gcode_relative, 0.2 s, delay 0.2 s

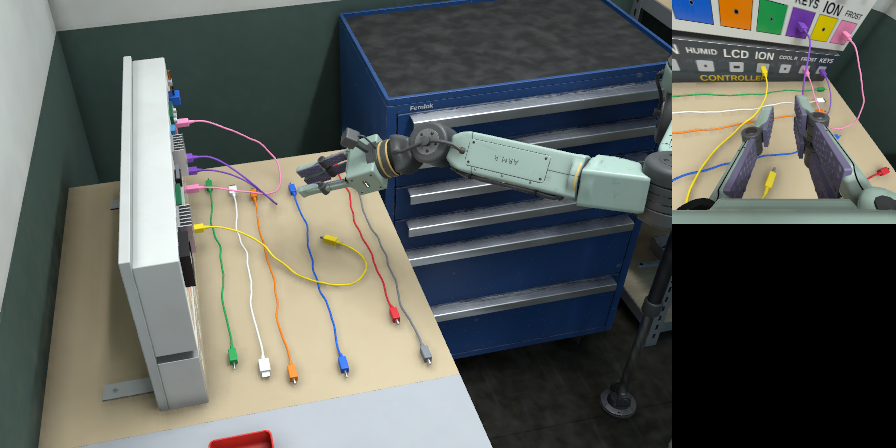R 913 105 152, 87 -22 -45, -10 -96 27, 23. Base. Camera 814 1185 914, 4 -78 -62, -100 -3 -3

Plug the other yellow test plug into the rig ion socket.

G91 G1 X-10.2 Y2.9 Z-29.4 A-0.4 B-0.2 C-4.9 S23.0
